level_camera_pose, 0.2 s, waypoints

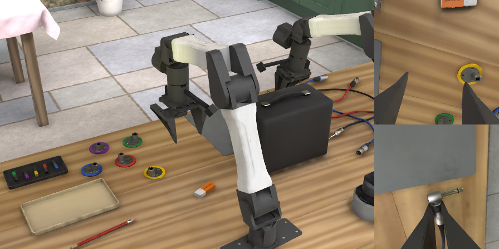R 280 885 1638, -14 98 16, -49 -20 84, 13. L -18 807 1268, -1 100 2, -85 0 -52, 75. Camera 924, -1 52 85, 100 2 0
R570721659486598516451480584013 L495702567499600502415500448075

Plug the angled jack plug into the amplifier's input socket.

R562713657478596516435474571003
